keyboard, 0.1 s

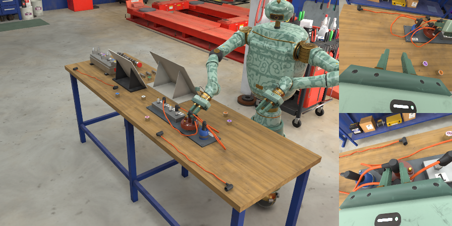R 124 936 1679, -65 58 -49, -60 -1 80, 21. L 500 853 1576, -72 61 -34, -42 1 91, 34. Base. Camera 1038, 0 48 88, 100 0 0

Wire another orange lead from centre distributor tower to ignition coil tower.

R> f4 x21
